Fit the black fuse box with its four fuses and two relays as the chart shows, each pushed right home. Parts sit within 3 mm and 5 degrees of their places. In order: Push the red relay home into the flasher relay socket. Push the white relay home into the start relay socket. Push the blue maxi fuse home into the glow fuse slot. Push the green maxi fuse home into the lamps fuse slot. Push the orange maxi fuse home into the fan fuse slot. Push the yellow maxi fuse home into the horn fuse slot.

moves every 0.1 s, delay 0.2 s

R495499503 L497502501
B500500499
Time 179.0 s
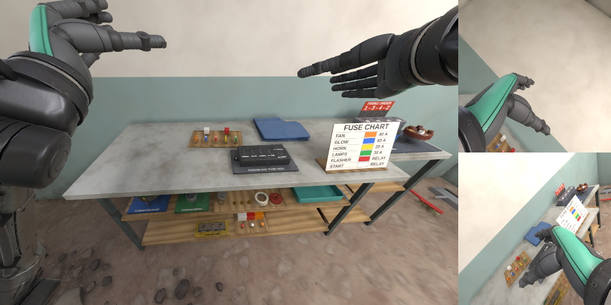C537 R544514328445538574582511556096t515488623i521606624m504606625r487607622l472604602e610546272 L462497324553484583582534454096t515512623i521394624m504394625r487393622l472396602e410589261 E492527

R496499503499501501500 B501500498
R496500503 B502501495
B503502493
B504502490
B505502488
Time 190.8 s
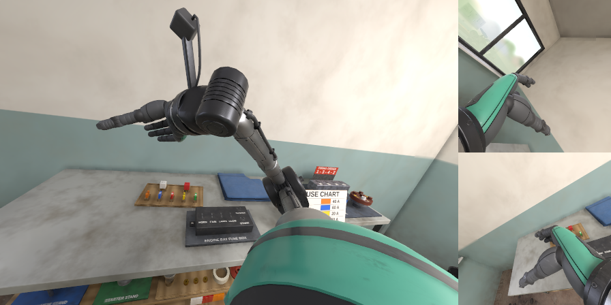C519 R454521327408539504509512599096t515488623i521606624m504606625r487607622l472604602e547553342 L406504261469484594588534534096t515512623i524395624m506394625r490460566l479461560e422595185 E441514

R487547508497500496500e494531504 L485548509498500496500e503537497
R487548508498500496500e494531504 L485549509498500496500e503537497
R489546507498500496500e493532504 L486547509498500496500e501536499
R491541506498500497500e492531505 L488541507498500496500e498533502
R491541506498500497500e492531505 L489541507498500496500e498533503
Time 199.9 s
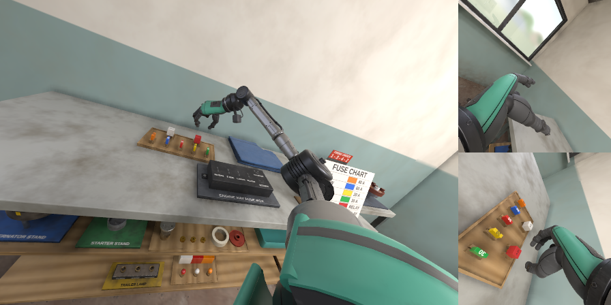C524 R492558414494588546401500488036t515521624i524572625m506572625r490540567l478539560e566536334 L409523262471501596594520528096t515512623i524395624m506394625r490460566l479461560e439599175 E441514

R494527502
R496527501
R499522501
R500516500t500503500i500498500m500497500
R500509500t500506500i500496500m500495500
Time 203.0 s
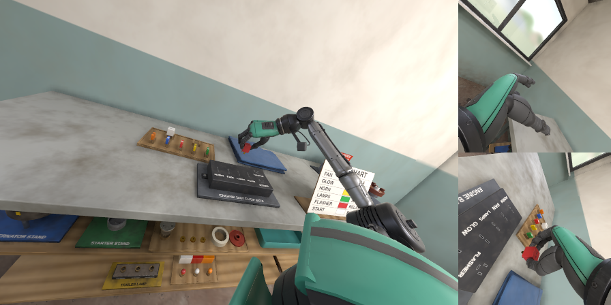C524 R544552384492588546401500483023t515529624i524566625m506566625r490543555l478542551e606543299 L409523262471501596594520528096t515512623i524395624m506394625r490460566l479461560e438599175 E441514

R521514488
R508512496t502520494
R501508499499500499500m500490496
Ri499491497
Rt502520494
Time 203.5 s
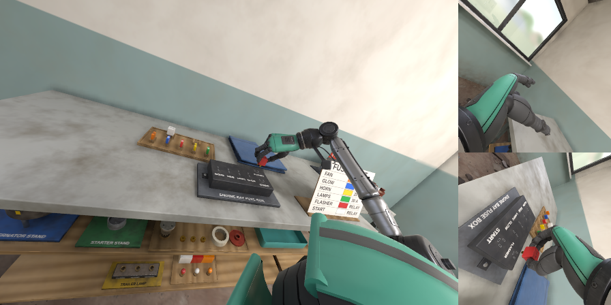C525 R556557376491588546402500483023t515528624i524566625m506566625r490543555l478542551e610546291 L409523262471501596594520528096t515512623i524395624m506394625r490460566l479461560e438599176 E441514

hold
hold
R501502500500499500500t502521493i498491498m499489496
R501504500500498500500
R501505500500498501500
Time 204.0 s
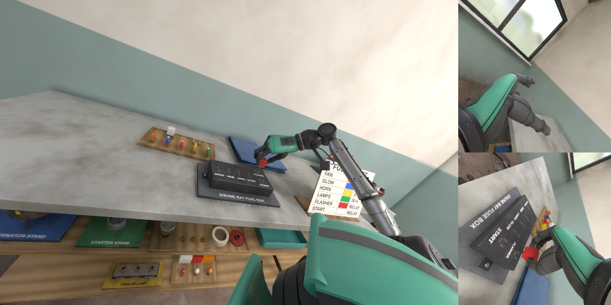C525 R556557376492588546402500482023t515528624i524566625m507566625r490543555l478542551e610546291 L409523262471501596594520528096t515512623i524395624m506394625r490460566l479461560e438599176 E441514

R501506500500498501500
R501507500500498500500
R501506500500498500500
R500506500
R500505500
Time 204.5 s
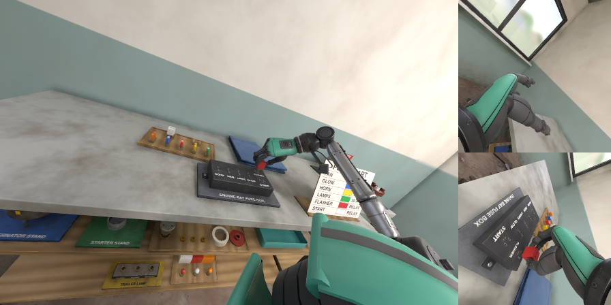C525 R557561377490588546402500479023t515529624i523567625m506566625r490543555l478542551e610547291 L409523262471501596594520528096t515512623i524395624m506394625r490460566l479461560e438599176 E441514

R500505500
R500505499
R501505499
R501506500500501501500
R501508501
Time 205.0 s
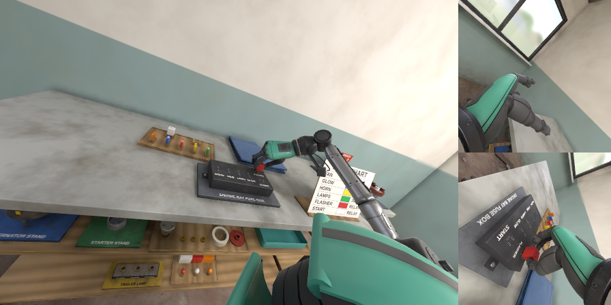C524 R557563377489588546402499478023t515529624i523566625m506566625r490543555l478542551e610548290 L409523262471501596594520528096t515512623i524395624m506394625r490460566l479461560e438599176 E441514

R501510501499501502500
R501511501499501502500
R502512502499501501500t505527490i499487496m499486494
R502513502499501500500t507539482i498481493m499480491r500500501
R502514502499501500500t508540481i498480493
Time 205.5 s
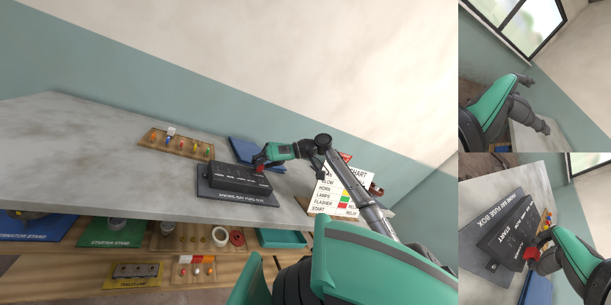C524 R557564377486587547402496480022t512529624i523566625m506566625r490543555l478542551e611550289 L409523262471501596594520528096t515512623i524395624m506394625r490460566l479461560e439599176 E441514

R502515503499501501500m500479491
R502517503498501502500t509540481
R502520503498501501500
R502522504498502501500
R501519505
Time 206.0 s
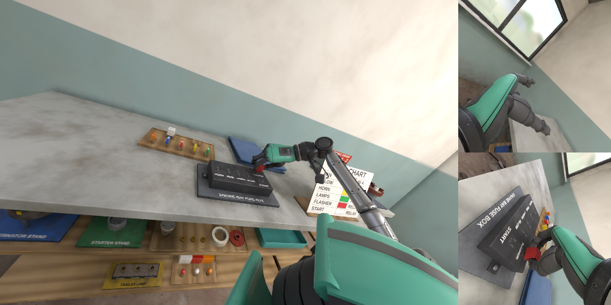C524 R557565377484586549402492482021t508530623i523565625m506567625r490543556l478542551e611552287 L409523262471501596594520528096t515512623i524395624m506394625r490460566l479461560e439599177 E441514

R501520503
hold
hold
hold
R500515504498500494500
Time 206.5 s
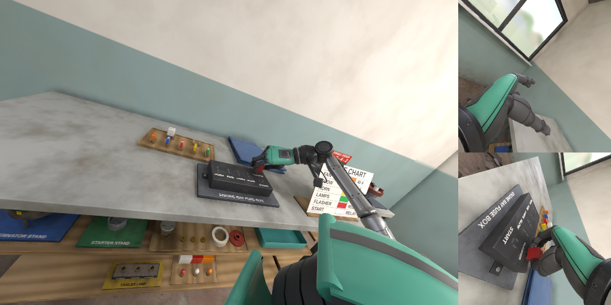C524 R557566377484585550402490484020t506531622i523565625m506568625r490543556l478542551e611553286 L409523262471501596594520528096t515512623i524395624m506394625r490460566l479461560e439599177 E441514

R499512504498501492500
R501512504497497500500
R505513504496494507500
R502513503498498501500
R498513502499503492500
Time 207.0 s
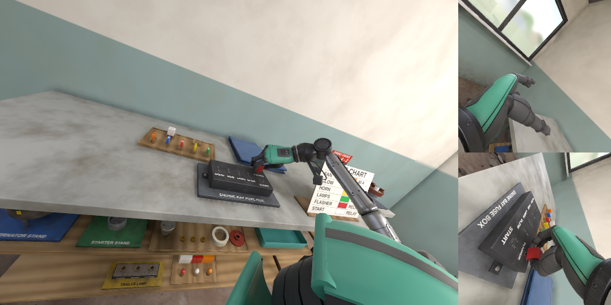C524 R557566377484586549402491483021t507531622i523566625m506568626r490543556l478542551e611552286 L409523262471501596594520528096t515512623i524395624m506394625r490460566l479461560e439599176 E441514

R500511502499500498500
R504511503498496506500
R502511502498499501500
R498511501499503492500
R500512502499500497500
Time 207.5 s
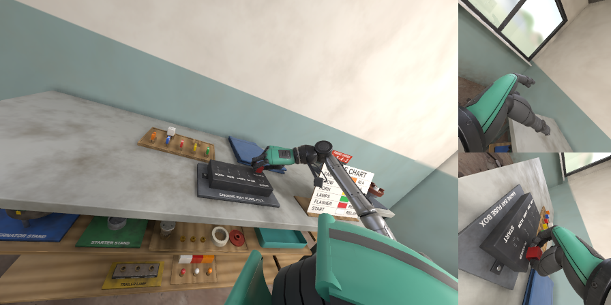C524 R558566377481586548402488482021t508532622i524566625m506568626r490543556l478542551e611552286 L409523262471501596594520528096t515512623i524395624m506394625r490460566l479461560e439599176 E441514

R504512503498495507500
R503512503498497504500
R500511502499501497500
R499510501499502495500
hold
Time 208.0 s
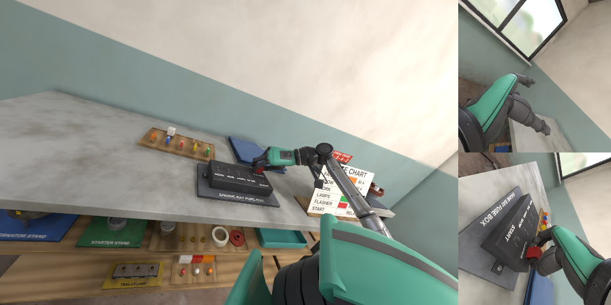C524 R558567377481585548402488482021t509531623i524566625m506568626r490543556l478542551e611552285 L409523262471501596594520528096t515512623i524395624m506394625r490460566l479461560e438599176 E441514

hold
R499511502499501496500
R498513502499502494500
R501514502498498500500
R504514503498495507500
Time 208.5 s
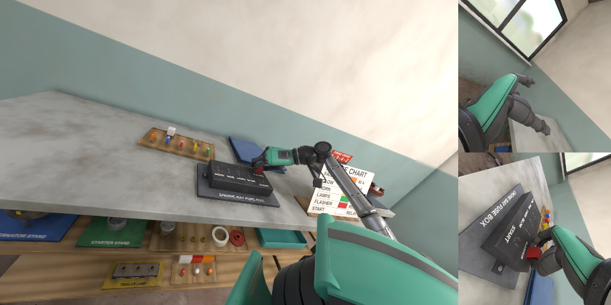C524 R557567377487586549401493485021t508531623i523566625m506568626r490543556l478542551e612551285 L409523262471501596594520528096t515512623i524395624m506394625r490460566l479461560e438599176 E441514

R502514502498499501500
R498513501499503491500
R500514502498500496500
R504515503498495506500
R503515503498497503500
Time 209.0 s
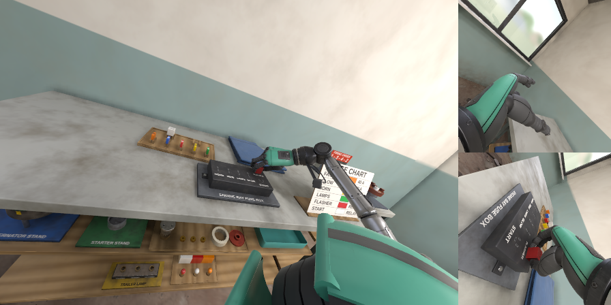C524 R557568377487586549401493485021t508530623i523565625m506567625r490543556l478542551e611551286 L409523262471501596594520528096t515512623i524395624m506394625r490460566l479461560e439599177 E441514

R500514502499501496500
R499514502499501494500
R500514502
hold
hold
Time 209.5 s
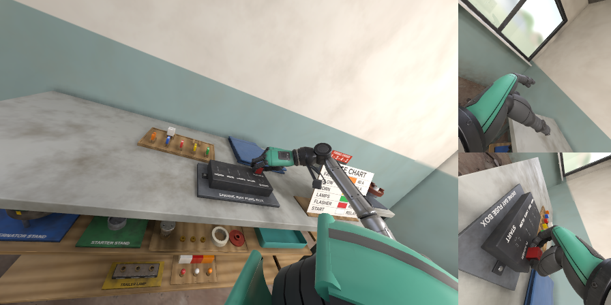C524 R558568377483585549402490483021t508531623i523566625m506567626r490543556l478542551e611552285 L409523262471501596594520528096t515512623i524395624m506394625r490460566l479461560e439599177 E441514

R498505502497497493500t511537482i498481493r500500499
R496497502497494489500t511535484i498482494m499479491
R496495502498495492500t510534485i498483494m499481491
R498494500t505527490i499487496m500486494
R499497500t500510498i499496499m500496499
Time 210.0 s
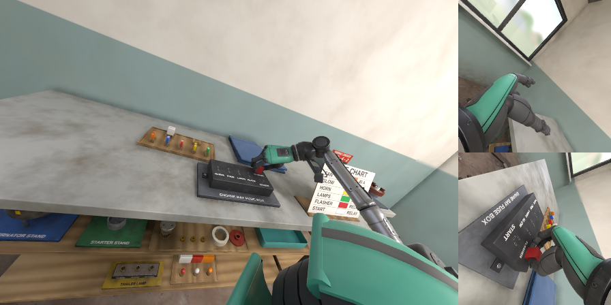C525 R557566376489588545402498479022t512529623i523566625m505566625r490543556l478542551e611548288 L409523262471501596594520528096t515512623i524395624m506394625r490460566l479461560e438599176 E441514

R499499500501500499500t498500500i499500500m500501500
Rt498500499i499501500m500502500
R499498500t498500499i500502500m500502500
R499494500t498500499i500502500m500503500
R499488500t499496500i500505500m500504500r500499502l500499501
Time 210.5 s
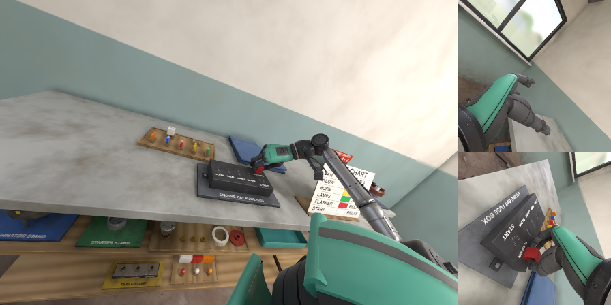C525 R557566377489588546402500478027t511526624i523568625m506568626r490543556l478542551e611547289 L409523262471501596594520528096t515512623i524395624m506394625r490460566l479461560e438599176 E441514

R497477500t502495500i500503500
R492470502t504495501i501502500r500498506l501498505
R477476508t504498501m500501500r500499504l501498504e492493520
R461487514i500501500l501498504e487495528
R452495517i500501500r500500502l501500504e484492531
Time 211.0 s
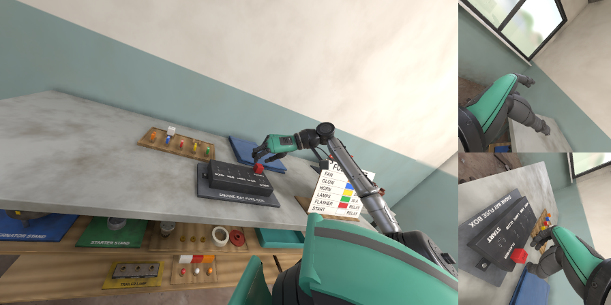C524 R552555378489588546402500478036t514520624i524571625m506572626r490541561l478540555e609544295 L409523262471501596594520528096t515512623i524395624m506394625r490460566l479461560e438599176 E441514

R449499517500501500500r500500502
R449500517501502500500r500500502
R448501517501502500500r500500502l500500502
R448501517501502501500r500500502
R448501518501502501500
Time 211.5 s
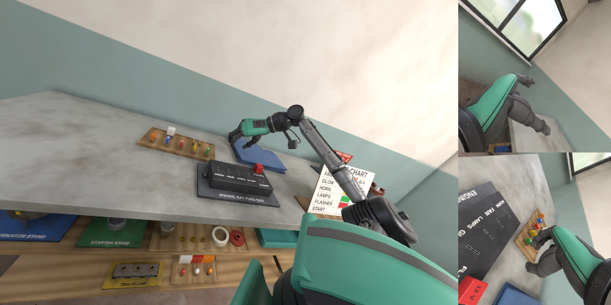C525 R525554388491589546402500480036t515521625i524572625m506572626r490541564l479539559e599539311 L409523262471501596594520528096t515512623i524395624m506394625r490460566l479461560e438599176 E441514

R449500518501502500500r500499501
R449499518501502500500r500499501
R449500517
R448501518501502500500
R449502518
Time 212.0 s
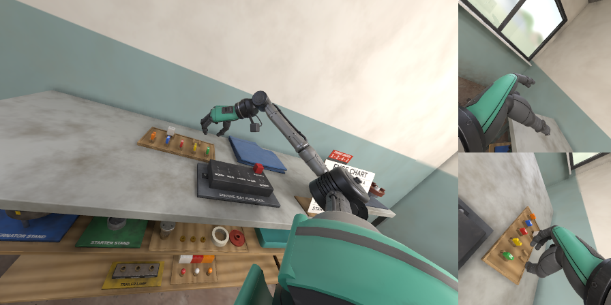C525 R498554397492588546401500483036t515521625i524572625m506572626r490540566l479539560e581537327 L409523262471501596594520528096t515512623i524395624m506394625r490460566l479461560e438599176 E441514

R450503517502502500500
R452507517502502501500e459497514
R455512516501502501500e460495511
R461515514501502500500e464499507
R467518512
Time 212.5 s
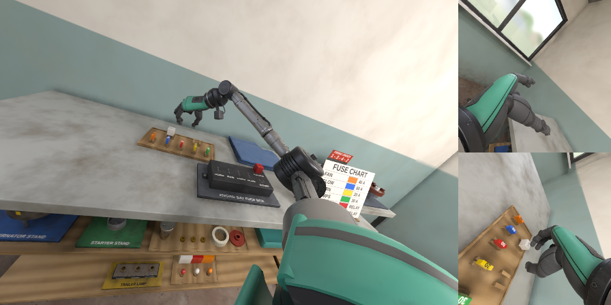C524 R471558407493588547401500486036t515521625i524572625m506572626r490540566l479539560e557536336 L409523262471501596594520528096t515512623i524395624m506394625r490460566l479461560e438599176 E441514

R477515509
R487510506501501501500
R495505503
R499502501501500500500
R501500500
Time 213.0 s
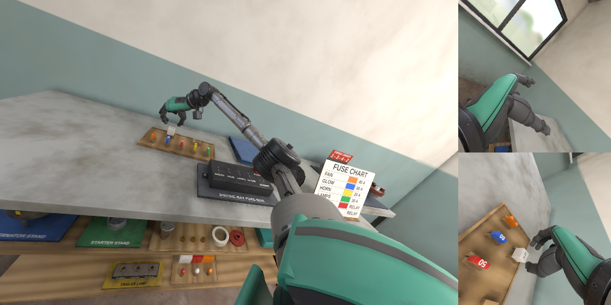C525 R460565411494588547401500488036t515521625i524572625m506572626r490540566l479539560e546537338 L409523262471501596594520528096t515512623i524395624m506394625r490460566l479461560e438599176 E441514

hold
hold
R500502502
R500505504500499500500
R500512504
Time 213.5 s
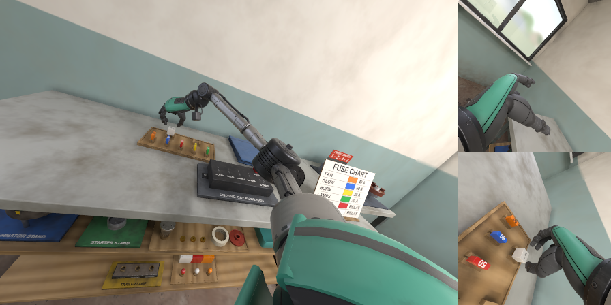C525 R460565411494588548401500488036t515521625i524572625m506572626r490540566l479539560e546537338 L409523262471501596594520528096t515512623i524395624m506394625r490460566l479461560e438599176 E441514

R500517503
R500517501
R501512500t500504500i500498500m500497500
R501507499t500506500i500495500m500494500
R500503500
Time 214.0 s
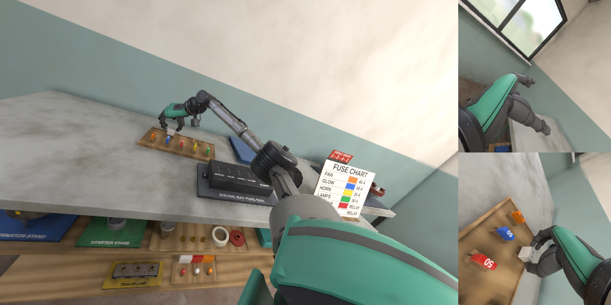C525 R460573412494588548401500487035t515522625i524572625m506572626r490540566l479539560e546539338 L409523262471501596594520528096t515512623i524395624m506394625r490460566l479461560e438599176 E441514

R500501500t500505500i500495500m500495500
R500501500t500501499i500501500m500499499
Rt501511497i499496499m500495498r500500499l500500498
Rt502521494i499492498m500490496r500500497
Rt503526491i499488496m500487495l501500497
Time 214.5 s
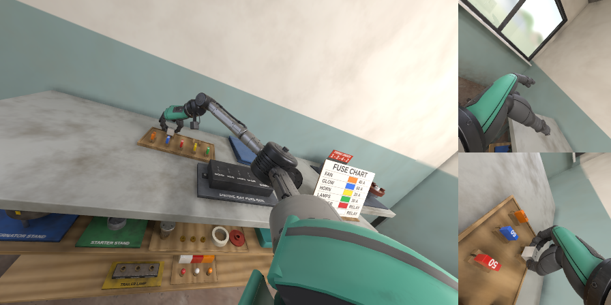C525 R460574412494588548401500487025t515527624i524568625m506567625r490540566l479539560e546540338 L409523262471501596594520528096t515512623i524395624m506394625r490460566l479461560e438599176 E441514

Rr500500497
R500499500t503525491i498487496m499486494r500500497l501501497
R500494500m499486495
R500486499r500500497l500500498
R502473498r500501497l500500498
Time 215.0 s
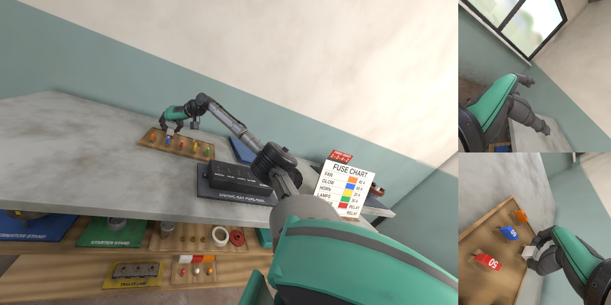C525 R460573412494588548401500487022t515529624i523567625m506566625r490540561l479540555e546540338 L409523262471501596594520528096t515512623i524395624m506394625r490460566l479461560e438599176 E441514

R505463497
R517464491t502524492i499488497m499487495r500501498l500501498
R531471485e533493496
R543482480t502522492i499489497m499488495r500501498l500501498e548496492
R548492476499499500500t501521493i499490497
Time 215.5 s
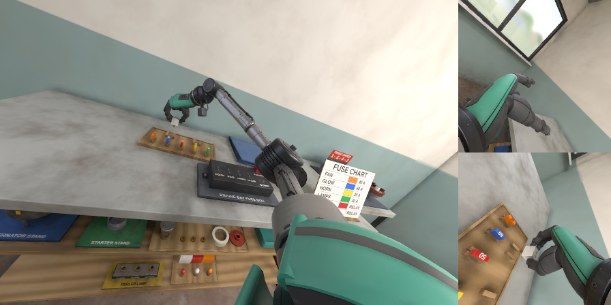C525 R467557409494587548401500487023t515529624i523567625m506566625r490541558l478541553e553536337 L409523262471501596594520528096t515512623i524395624m506394625r490460566l479461560e439599176 E441514

R550498475t501520494m500489496l500501499
R550498475499498500500t501519494r499501499
R551497475i499491498m500490496
R552497475r500501499
R551497475499499500500
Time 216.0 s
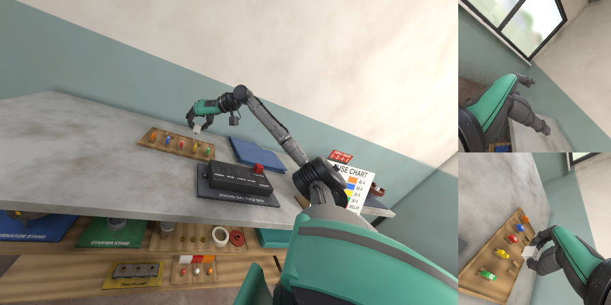C525 R493554396493587548401500485023t515528624i524566625m506566625r490542556l478542551e580537327 L409523262471501596594520528096t515512623i524395624m506394625r490460566l479461560e438599175 E441514

R550498475499498500500e537507469
R550498475e534509467
R551498475499499499500e530509467
R551496475499498499500t501518494
R551497475
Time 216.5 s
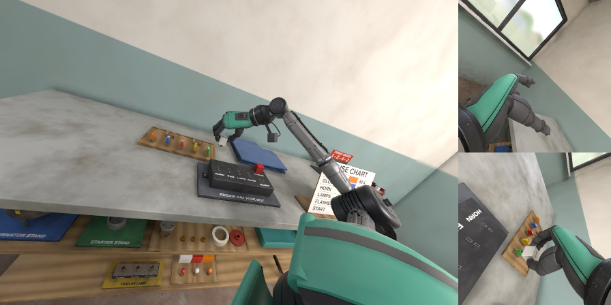C525 R520553382492587548401500483023t515529624i524567625m506566625r490543556l478542551e600540310 L409523262471501596594520528096t515512623i524395624m506394625r490460566l479461560e439599175 E441514

R551498476499499500500t501518495
R550498476500499500500t501519494
R550498475t501520494i499490497m500489496e514513465
R549500476499499500500e511515466
R540511481i499491497e508514469
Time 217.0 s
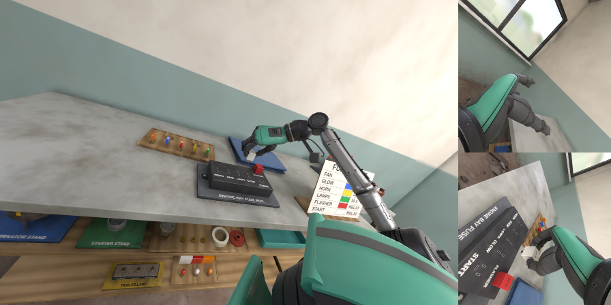C524 R546552369491587548402500481023t515528624i524566625m506566625r490543556l478542551e610546290 L409524262471501596594520528096t515512623i524395624m506394625r490460566l479461560e439599175 E441514

R528522487e505513474
R515523493
R505517497
R501509499t502522493m499489496
hold
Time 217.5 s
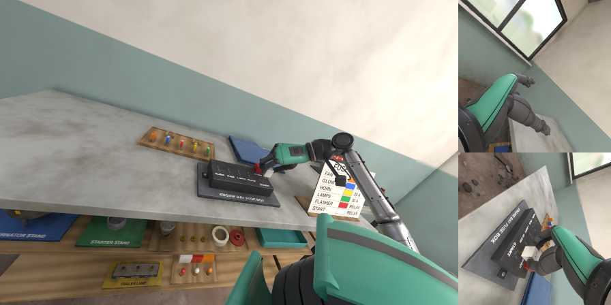C525 R559559362490588547402500481023t515528624i524566625m507566625r490543556l478542551e613552278 L409523262471501596594520528096t515512623i524395624m506394625r490460566l479461560e438599176 E441514

hold
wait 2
R500501501501500500500
R501503501
R501504500
R500504499
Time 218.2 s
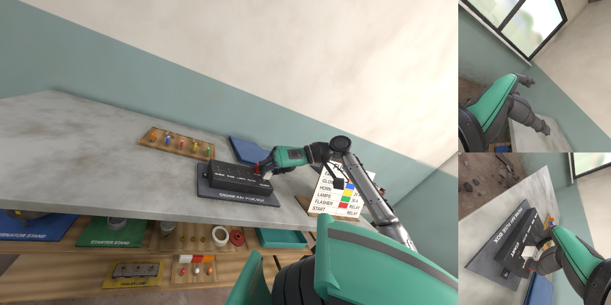C525 R560561363490587548402500481023t515528624i524566625m507566625r490543556l478542551e613552277 L409523262471501596594520528096t515512623i524395624m506394625r490460566l479461560e438599176 E441514

R500504500
R500505500
R500505500500500501500
R501506499500500501500i499490497m499488495
R501507500500501501500t504523492
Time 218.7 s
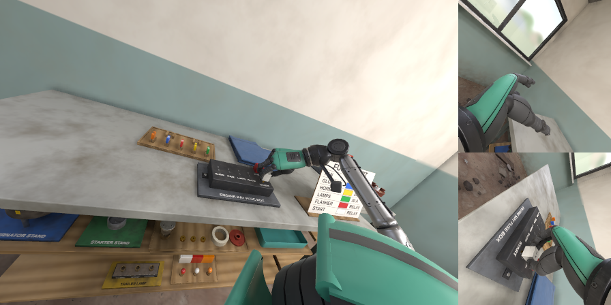C525 R560563363490587548402500481023t514528624i524566625m507566625r490543556l478542551e613553276 L409523262471501596594520528096t515512623i524395624m506394625r490460566l479461560e438599176 E441514

R501509500500501501500t505523492
R502510500499501502500t506524492i499490497m499487495
R502511500t506530488i498487496m500485494r499500500
R502512500499501501500t508540482i497482494m500480491
R502513500499501501500t509541480i497481493m500479490
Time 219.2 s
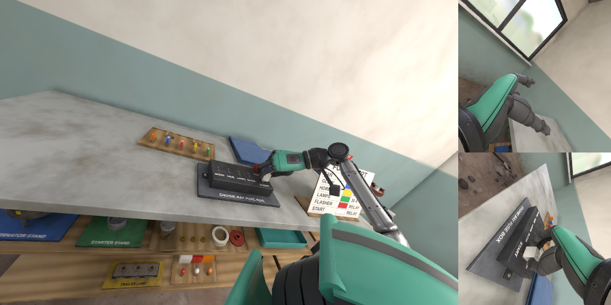C524 R560564363488586550402496482022t511529624i524565624m505566625r490543556l478542551e613555275 L409523262471501596594520528096t515512623i524395624m506394625r490460566l479461560e439599176 E441514

R502514501499501501500e495519501
R502516501499501501500i499480493r500501500e489534506 Le500499499
R502518501498501501500e480549511
R502515501499501502500e472552517
R502516501e473542517
